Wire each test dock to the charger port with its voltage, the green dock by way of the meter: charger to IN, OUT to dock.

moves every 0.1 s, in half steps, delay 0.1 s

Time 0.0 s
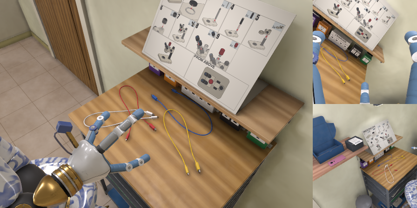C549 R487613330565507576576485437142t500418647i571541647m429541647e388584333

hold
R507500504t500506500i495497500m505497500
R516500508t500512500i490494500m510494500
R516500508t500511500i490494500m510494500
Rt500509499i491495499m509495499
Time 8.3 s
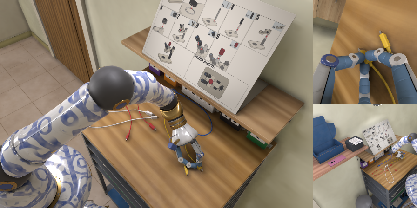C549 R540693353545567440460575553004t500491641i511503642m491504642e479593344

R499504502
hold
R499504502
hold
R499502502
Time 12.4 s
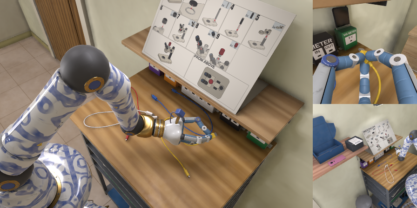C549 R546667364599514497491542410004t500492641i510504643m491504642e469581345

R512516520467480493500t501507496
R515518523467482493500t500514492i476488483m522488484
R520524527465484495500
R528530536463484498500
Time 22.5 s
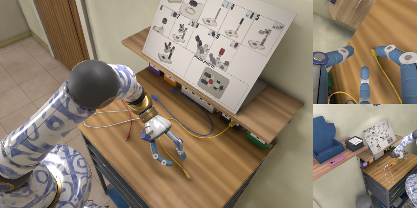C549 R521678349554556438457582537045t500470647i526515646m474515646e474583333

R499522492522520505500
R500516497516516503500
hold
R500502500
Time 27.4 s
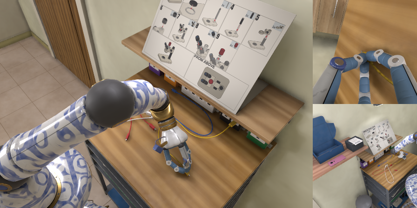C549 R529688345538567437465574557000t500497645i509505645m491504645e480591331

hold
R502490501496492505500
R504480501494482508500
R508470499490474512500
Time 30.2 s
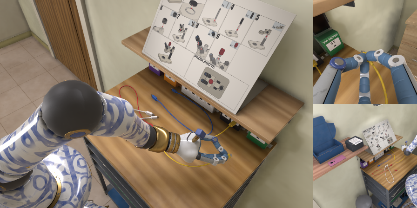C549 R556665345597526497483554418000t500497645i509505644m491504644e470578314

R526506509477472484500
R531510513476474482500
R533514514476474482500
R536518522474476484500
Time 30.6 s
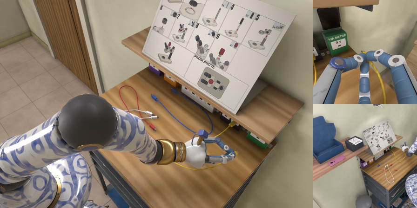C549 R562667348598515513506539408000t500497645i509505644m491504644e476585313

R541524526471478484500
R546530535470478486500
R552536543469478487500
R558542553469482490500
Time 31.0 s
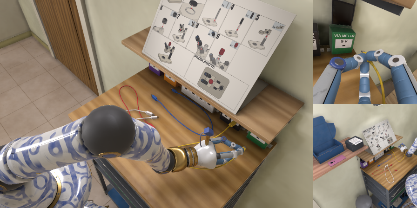C549 R572673355596509526524516404000t500497645i509505644m491504644e484595316

R563548559471484494500
R558546558477486497500
R547538549481490498500
R532526534488494498500
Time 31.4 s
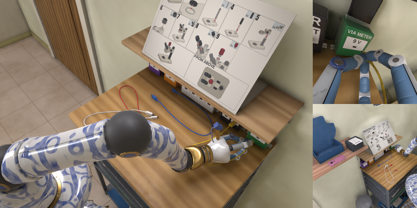C549 R584682367593511534534498406000t500497645i509505644m491504644e490606323

R519516521493496499500
R509508508t500510494i484490489m515494491
R503500503
hold
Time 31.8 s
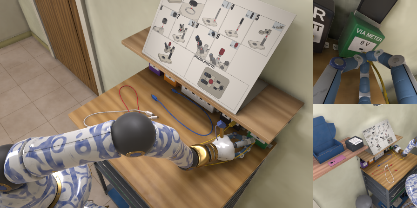C549 R586684370593511535536494407000t500497645i509505644m491504644e491609325

hold
hold
R501502506497510503500
R502504510495518503500
R503506513493522502500
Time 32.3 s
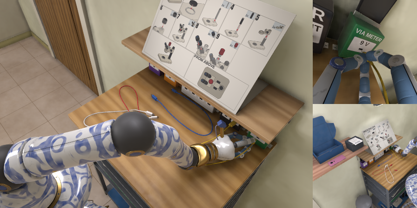C549 R587685371594513531532494405000t500497645i509505644m491504644e490609328

R502506510493520499500
R505504509494512501500
R508500509
R507500504500502500500
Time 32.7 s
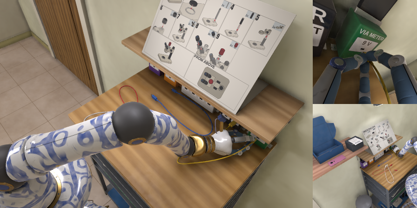C549 R588685373597514520522490403000t500497645i509505644m491504644e490610333

R504502501
R504504501
R504504501
R504502501500498500500
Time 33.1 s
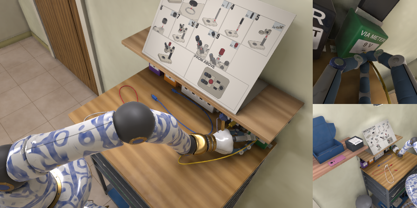C549 R589686373597514519521490403000t500497645i509505644m491504644e491611334

R504500501500496500500
R505500504500496500500
R506500505500496500500
hold
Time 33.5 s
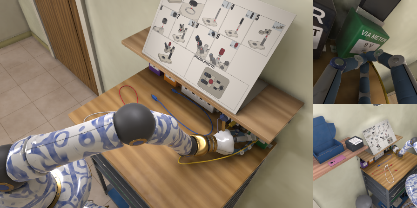C549 R589686374597514522523490403000t500498644i509504644m491504644e491611333

hold
hold
hold
Rt500508495i485492490m517494491
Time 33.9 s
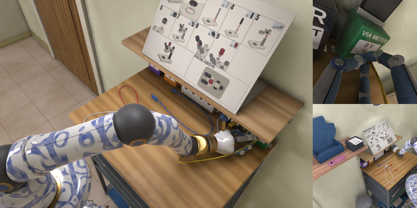C549 R589686374597514522524490403000t500498644i509504644m490505644e491611333

Rt500511493i481490487m520492488
R507502504500498500500t500517488i475487480m527488480
R510502503i474486479m528488479
R512502505500496500500
R512502507
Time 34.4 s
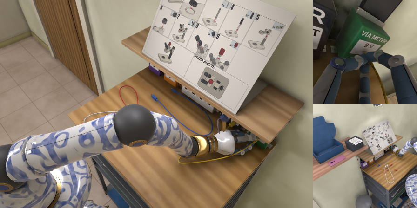C549 R590686374596514523525490404000t500499644i508505643m491505644e491612333

R512504507500496500500
R514504509502496501500
R512504507502496501500
Rt500518487i475485481m526485480
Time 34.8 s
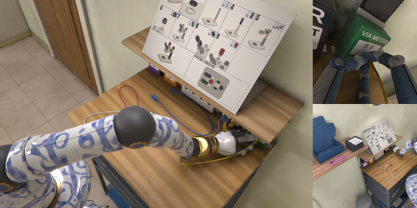C549 R590686374596514525527491404000t500499643i508505643m491505644e491612332

hold
hold
R514504509
R515504510500496503500
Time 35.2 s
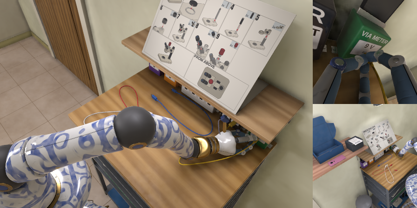C549 R590686374596514526527491404000t500499643i508505643m491505644e491612332

R517504511
R517504511502496501500
R518504512502496501500
R518504512502496501500
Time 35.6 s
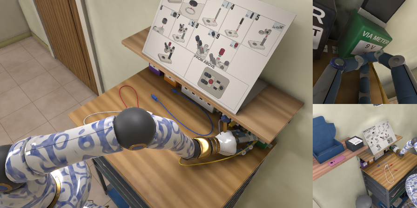C549 R591687374595514528529492405000t500500643i508505643m490504644e492613331

R515504510
hold
hold
R505500504
R497498500t500514491i481488487m521489486
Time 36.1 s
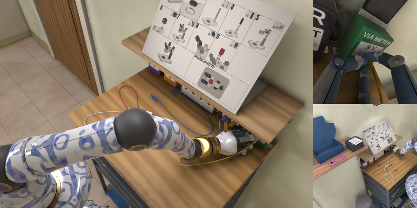C549 R591687375595514528530492405000t500499643i509505644m491504644e491612331

R496498502499498504500t500505497i493496496m508496496
R499498504495498506500t500499500i500501500m500501500
R501498506494500508500i501501500m500501500
R501500506494500508500t500498500i502501500m499501499
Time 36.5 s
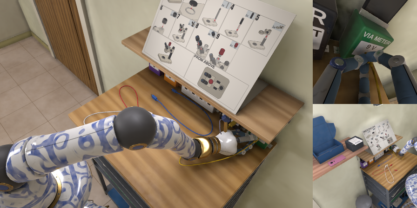C549 R590687375594518529530491405001t500498644i509507644m488505645e491610331

R499500504495500506500t500497500i502500500
R499500504496500505500t500492500i506502500m496502499
R496498502t500487502i508504501m496503501
R493498499t500488503i507503502
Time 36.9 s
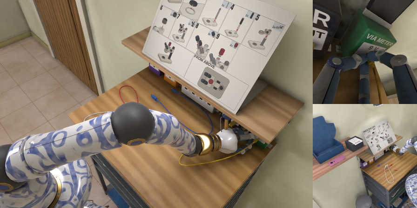C549 R590687376593522528531489405010t500493644i513508644m486507644e490608332

R484498497t500492502i503501502m499502502
R476494498t500496501i500500501
R460484493i498499501m500501501
R443472487t500499500
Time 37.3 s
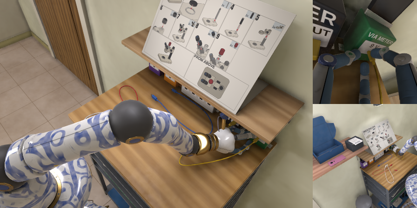C549 R586686375593523528531489405022t500482646i517510646m484509646e488604331

R428470480i499500500
R424472479502498501500
R447474482513498506500
R475472490528496510500
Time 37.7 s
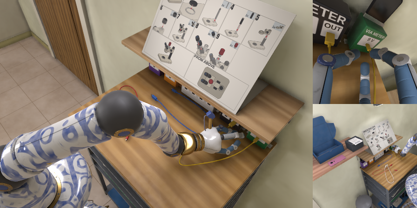C549 R571680371593523529531491405022t500482646i516510646m484510647e483594327

R488474493535494514500
R488478495535494514500
R487482497535494514500
R484484500537494515500
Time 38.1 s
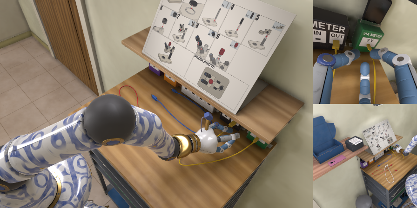C549 R568675370590524537534517407022t500481646i516510646m484510647e481591317

R483486502537494515500
R482488503536494516500
R478492505536494516500
R476494507534494518500
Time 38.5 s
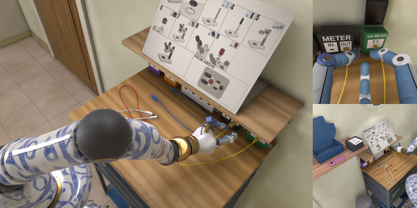C549 R564673370585523547533545417022t500481646i516510646m484510647e480591308

R477496509533496520500
R475498511533496520500
R473500514532498521500
R472502516531500523500
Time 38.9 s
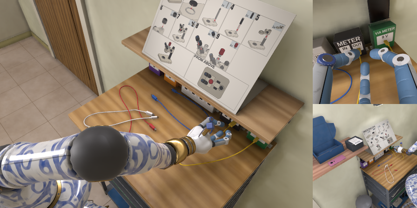C549 R559673373581523554527568432022t500481646i516510646m484510647e479593300

R472504518529500524500
R471506520527502527500
R471508523525502529500
R471510525524502530500t500502500i498499500m502498500e499502492
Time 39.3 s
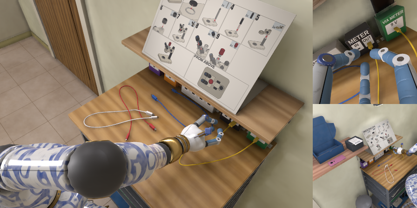C549 R552674377577526558511584447022t500481646i516510646m484510647e479594296

R474514528519498534500t500504500i496497500m504497500e498500496
R476516532515496536500m504497500
R480518533509490533500t500504500i496497500m505498500
R486520533503482531500t500501500i498499499m503498499
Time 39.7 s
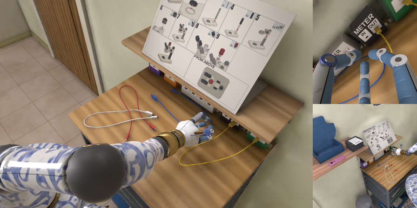C549 R546678383569536563489591459014t500485646i513507646m487507647e479595295

R496520530497474529500t500508496i489494494m511494493
R502518525492470525500t500501500i499499499m502499499
R508516519488468521500t500505498i493496497m507496497
R511516515485468519500t500509496i488494493m512493493
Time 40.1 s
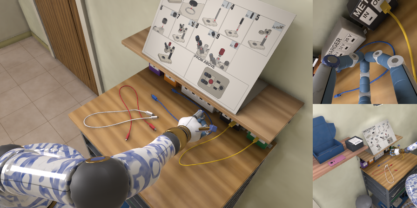C549 R545683390548551572480586453003t500489645i508504644m493504644e481603289

R513518513484468516500t500498502i502502503m497502503
R513518513483468514500t500499501i501501501m500501501
R508522512487474513500t500497502i503502502m496503502
R505528512490482510500
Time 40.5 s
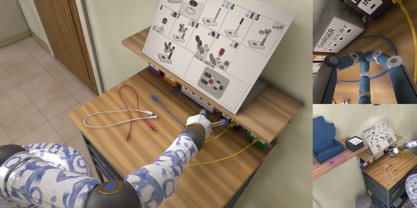C549 R547687393524564573482577439003t500490646i508504645m493504646e486616288

R502528510t500499501
R501524508
R500514503500500500500
hold
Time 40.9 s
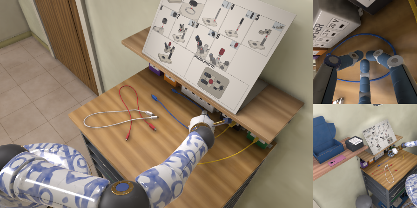C549 R547693395518567572483574435007t500488647i509505646m490506646e488620290

hold
hold
R499506502
R500514500
R499514486
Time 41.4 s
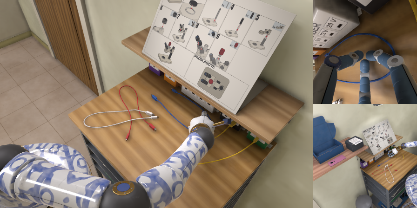C549 R547694395518567572483574435007t500488647i509505646m490506646e489621291

R499508470
R497502453
R497502443e481514453
R496500439i501501501
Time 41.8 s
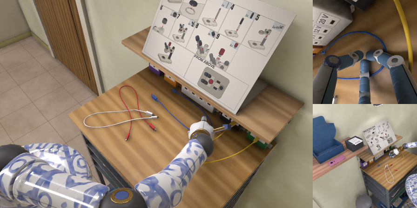C549 R547695387518567572483575435007t500488647i510505646m490505646e486623283

R496500439
R494500441i501502501
R492502441
R489502441
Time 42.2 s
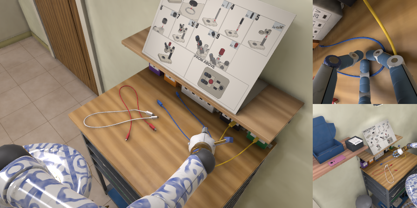C549 R546695375518567572483575436007t500488647i510505647m490505646e480624274

R486500442
R482500443
R479500444i500503501m500502501e465504458
R475500446e465504461
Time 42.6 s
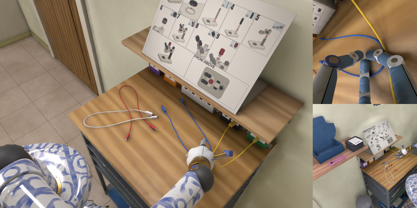C549 R542695363518567572483575436007t500488647i510505647m490505646e473624265

R474500447498500499500e461504460
R470502449i501503500
R467502449
R464502452m499502501
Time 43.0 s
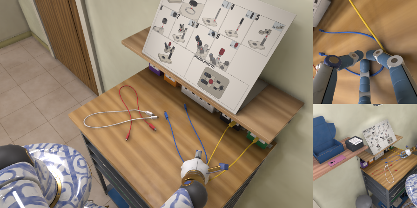C549 R536695351519567572484574435006t500488647i510505646m491505646e464624256

R464500455i501503501
R470500465i500504501
R478500477t500497500i502505501m496504501
R489494491t500492500i508508500m490507500
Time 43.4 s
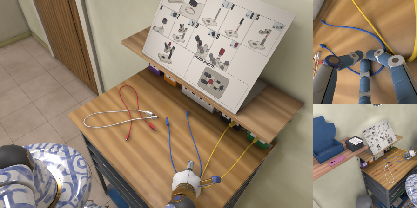C549 R529695343519567572483574435007t500488647i510506646m490505647e457623251

R497486500t500487500i515511500m484511500
R501474508t500485500i520513499m482511499
R501468511i512505500m490505500e502486504
R501478508i504500500m497501500
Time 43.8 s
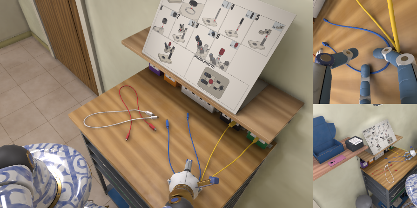C549 R528691343518567572483574435043t500473647i526518646m474516646e456620251

R502492504i498497501
Rm501499500
hold
hold
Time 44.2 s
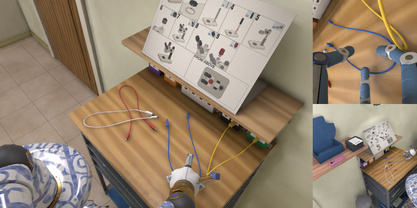C549 R529690344518567572483574435045t500470647i526516647m473516647e456620252

hold
R486498507
R470494517
R459486534
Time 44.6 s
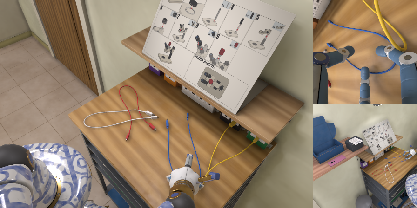C549 R527689345518567572483574435045t500470647i526516647m473516647e455618251

R459478547
R479462560508498499500
R502448569515498497500e520508511
R525448573522500495500e531530510
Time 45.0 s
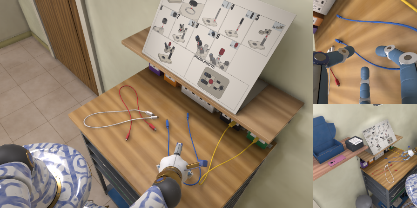C549 R521683356518564574484577438045t500470647i526515647m473516647e457613255

R533456576526502493500e540544515
R531474582529502493500
R524492590529502493500
R520512592524502493500
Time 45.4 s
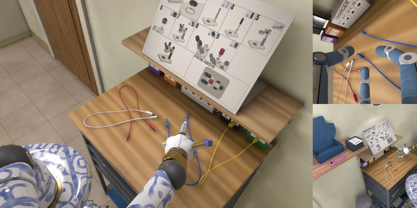C549 R527675373521549585487587453045t500470647i526515647m474516647e467624259

R519528591515502494500
R523538589504500498500
R528544583494498501500
R531544567487496503500
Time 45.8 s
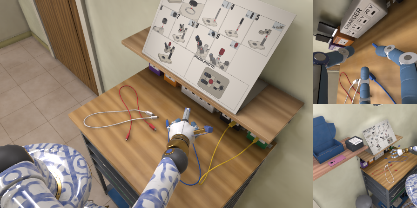C549 R532681393522542588489591460045t500470647i526515647m474516647e480630272

R530536551482494503500
R524526533482496503500
R518516520487498503500e518486538
R509506508494498501500
